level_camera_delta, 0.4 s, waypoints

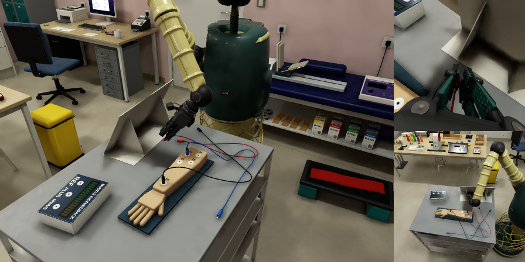R -131 684 1047, -63 78 8, 12 0 99, 12. Base. Camera 800, 0 54 84, 100 1 0

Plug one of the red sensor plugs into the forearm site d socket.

R491462440495495451488 B500500500
